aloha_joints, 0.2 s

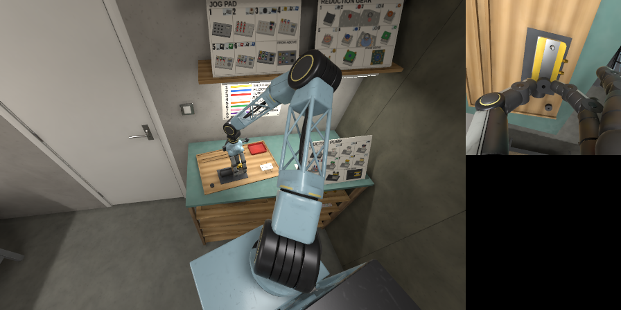R joints 45 56 40 109 -59 39 -147, 664 -154 1032, 0 0 -100, -100 0 0, 21, tips 0 -23 176, 30 94 176, 0 21 178, -30 95 176. Torso joints 767. Camera 10 169 1916, 59 -29 -75, -44 -90 0
[0.777, 0.984, 0.692, 1.894, -1.025, 0.673, -2.573, 0.14, 0.000, -0.023, 0.176, 0.030, 0.094, 0.176, 0.000, 0.021, 0.178, -0.030, 0.095, 0.176, 0.767]

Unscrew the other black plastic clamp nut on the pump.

[0.775, 0.983, 0.690, 1.893, -1.026, 0.674, -2.569, 0.04, 0.000, -0.017, 0.174, 0.030, 0.094, 0.176, 0.000, 0.013, 0.175, -0.030, 0.095, 0.176, 0.767]
